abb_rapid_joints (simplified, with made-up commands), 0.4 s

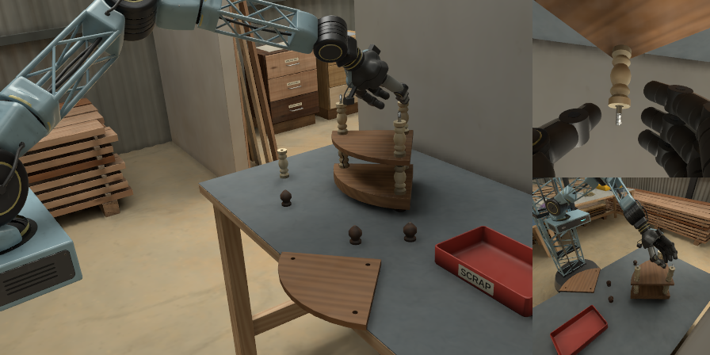R joints -29 59 -54 73 -92 -32 35, 1081 11 270, 74 1 -67, -1 100 0, 43, tips 0 -34 176, 30 32 178, 0 32 178, -30 32 178. Torso joints 474. Base. Camera 13 -1014 684, 49 78 -39, 82 -56 -10
MoveAbsJ [-28.5,59.5,-53.8,73.4,-92.1,-31.9,35.2], v10, fine, tool0;
g_MoveTo 42.6;
Set_thumb [0.0,-33.9,176.3];
Set_index [30.3,31.7,178.2];
Set_middle [0.0,32.0,178.2];
Set_ring [-30.3,31.6,178.5];
Set_torso [474.0];
Set_base [0.0,0.0,0.0];

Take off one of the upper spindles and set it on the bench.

MoveAbsJ [-26.3,62.8,-53.2,68.9,-91.9,-31.8,37.0], v100, fine, tool0;
g_MoveTo 42.8;
Set_thumb [0.0,-34.0,176.2];
Set_middle [0.0,31.8,178.1];
Set_ring [-30.3,32.4,178.5];
